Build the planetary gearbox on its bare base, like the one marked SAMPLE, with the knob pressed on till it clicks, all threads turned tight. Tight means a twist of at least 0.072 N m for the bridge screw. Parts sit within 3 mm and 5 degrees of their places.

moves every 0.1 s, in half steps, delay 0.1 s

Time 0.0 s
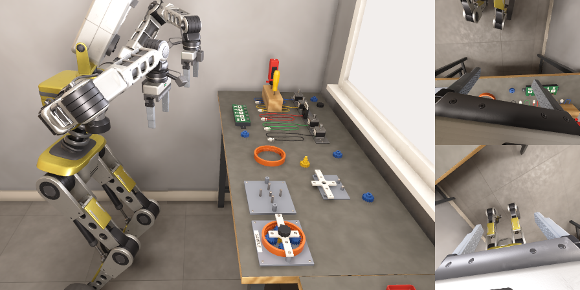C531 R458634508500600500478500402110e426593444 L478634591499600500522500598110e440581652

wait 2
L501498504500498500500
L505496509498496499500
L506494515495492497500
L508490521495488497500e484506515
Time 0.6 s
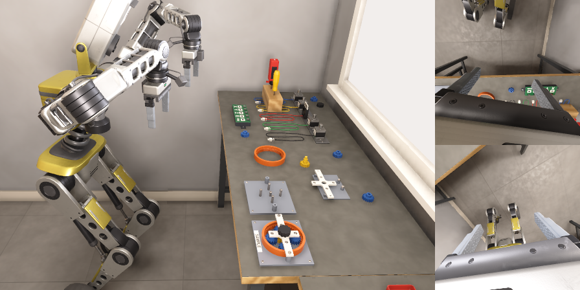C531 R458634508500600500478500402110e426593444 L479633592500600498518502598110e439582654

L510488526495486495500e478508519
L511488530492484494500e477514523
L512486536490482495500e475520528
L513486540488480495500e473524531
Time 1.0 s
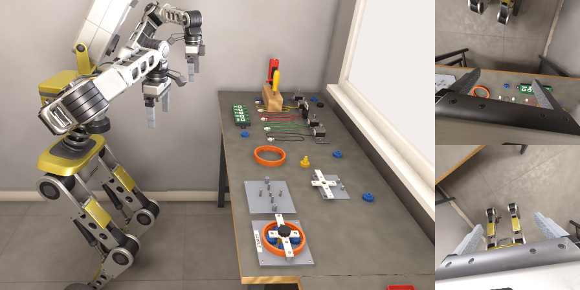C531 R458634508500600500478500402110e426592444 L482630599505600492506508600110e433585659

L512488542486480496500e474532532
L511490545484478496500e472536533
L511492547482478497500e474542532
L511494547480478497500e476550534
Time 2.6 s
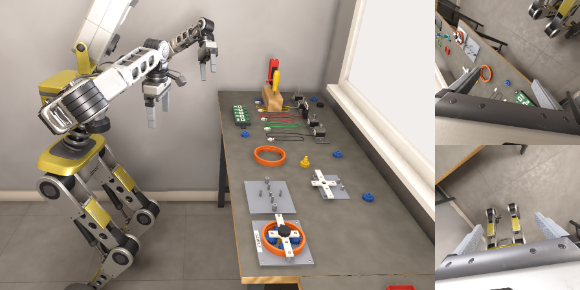C531 R458635508500600500478500402110e426593444 L496636610507578438466560572110e440636671

L524498424493514506500e577520455
L522500417498510513500e576504451
L523506414500502523500e571494449
L522510417506496527500e566488446
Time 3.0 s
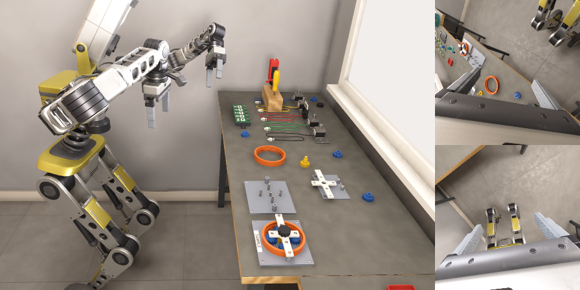C531 R458634508500600500478500402110e426592444 L502637592494577436465558573110e457638660

L518510418512496528500e563476443
L515506421515494525500e556466442
L512504426521492521500e550458442
Re501500502 L510504433525490516500e542452442
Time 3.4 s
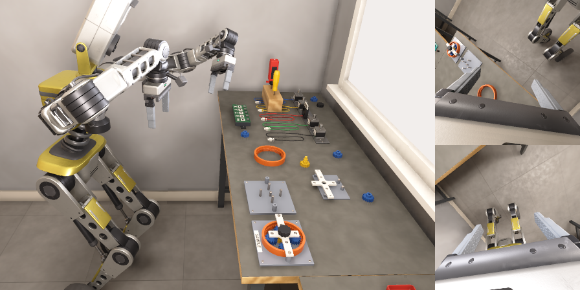C531 R458634508500600500478500402110e426592444 L505639575481582446451540578110e470631646

L510502439528488511500e537448440
L510500447529486506500e528448444
L508500456528484504500e522444446
L510498462529484500500e513442451
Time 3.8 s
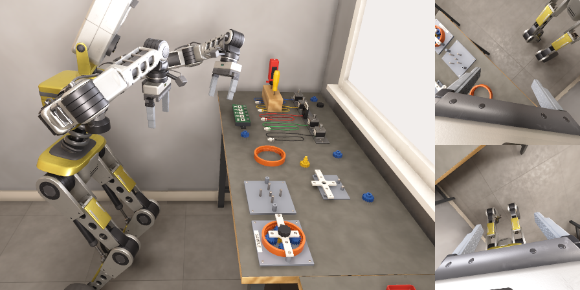C531 R458634508500600500478500402110e426592444 L507639563480591463441519579110e477619634

L512496469528482496500e506442455
L512492478526482495500e502446458
L512490484525482493500e499454461
L513488488523482491500e496454464
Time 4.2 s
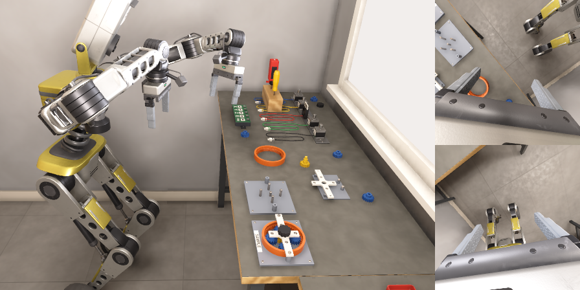C531 R458634508500600500478500402110e426592444 L510637557487597481431505572110e478607624

L512488492520482490500e493458469
L513486496518482491500e492462471
L512488499516486491500e491468476
L510488499512488492500e491474482
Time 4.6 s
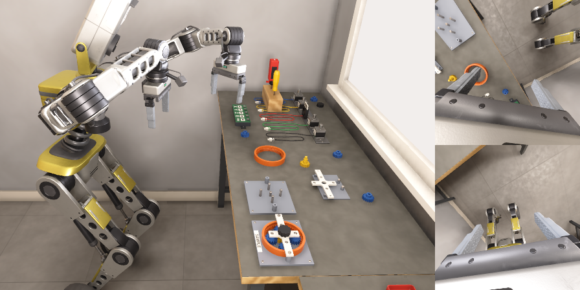C531 R458634508500600500478500402110e426592444 L513634556495600494422500563110e476598617

L509490502510490493500e492480486
L507492502507492494500e495486489
L504494501505496496500e496492493
L502498499501498498500
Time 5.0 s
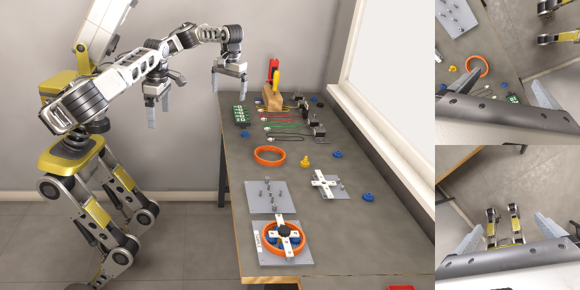C531 R458634508500600500478500402110e426593444 L514633556500600500419500558110e475595614

L500500500
L500500500500500500500
L500500500
hold
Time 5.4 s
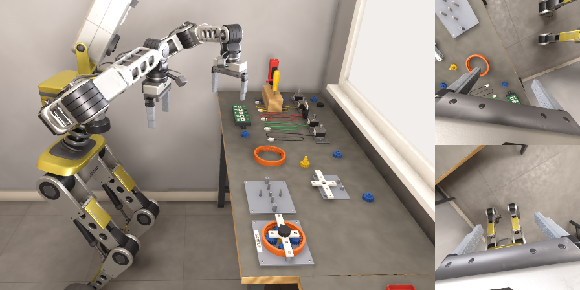C531 R458634508500600500478500402110e426592444 L514633556500600500418500558110e475595614

B501500504
B502500515
B505500530
R501500502 L501500502 B507500544
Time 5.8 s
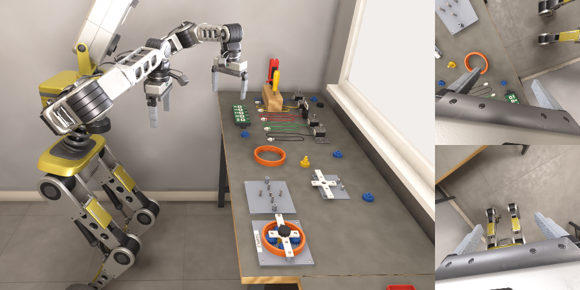C531 R461634511500600500483500401110e432592446 L515633562500600500416500554110e473595618

L501500502 B509501556
R501500502 L499500502 B511501564
B511501568
B511500568
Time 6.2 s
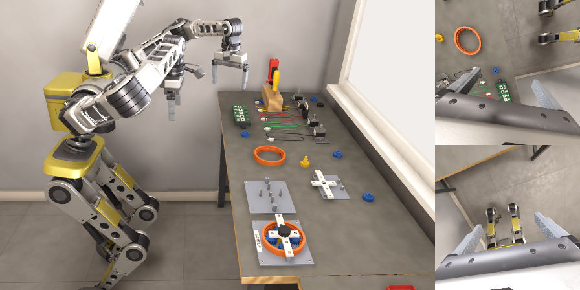C531 R472634526500600500502500400110e456592457 L515633587500600500407500537110e463595633

B510500565
L500500500 B509501558
B508501547
L500500500 B506500534
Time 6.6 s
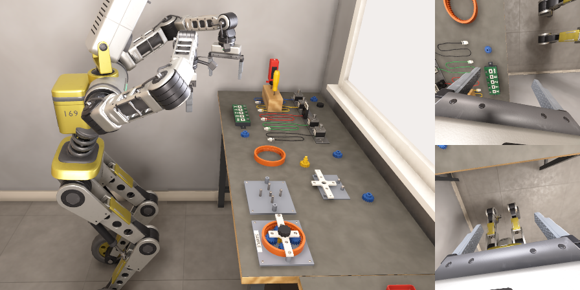C531 R479634542500600500520500402110e476592471 L511633609500600500402500520110e451595646

B503500519
L501500496 B503500506
R499500498 B510500503
B523500508
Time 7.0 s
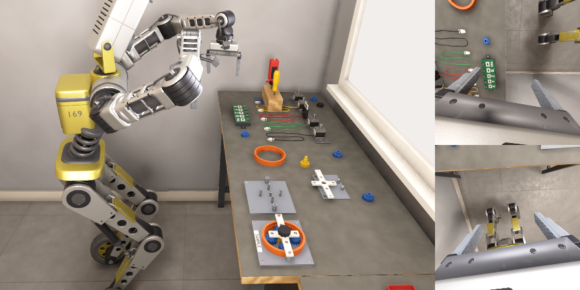C531 R482634545500600500524500403110e482592474 L511632613500600500401500516110e450595648

L504502501 B536500514
B546501518
B554501521
L501500502 B559501523
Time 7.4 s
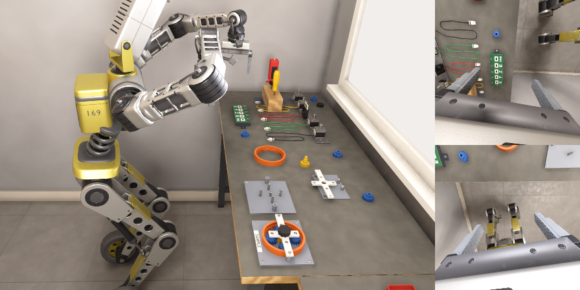C531 R501634554500600500529500404110e504592483 L526632624500600500401500511110e464595655

B562501524
B561502524
B558502523
L498500501 B553501521
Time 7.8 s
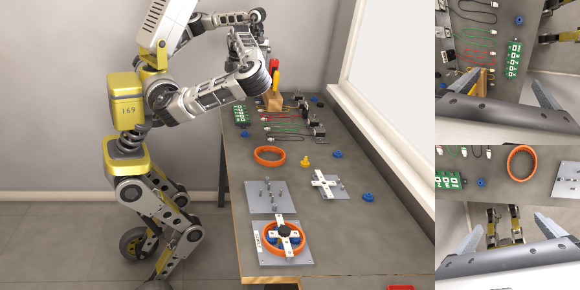C531 R527635570500600500536500407110e535593499 L547633641500600500400500503110e482595668

B545500517
B535500513
R498498499 B523500509
B511500505
